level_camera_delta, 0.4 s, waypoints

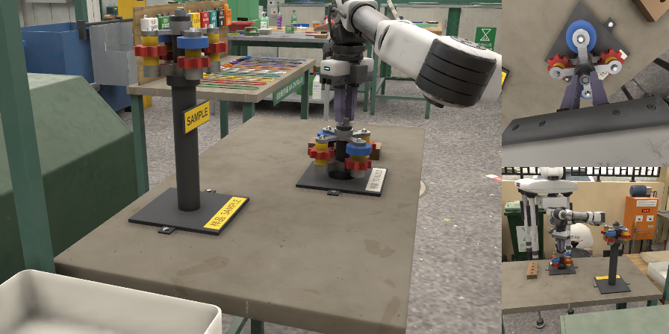R 202 269 1115, 0 100 0, 84 0 55, 18. Base. Camera 1265, 0 33 94, 100 0 0

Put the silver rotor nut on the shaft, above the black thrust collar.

R500500500500496500515 B500500500
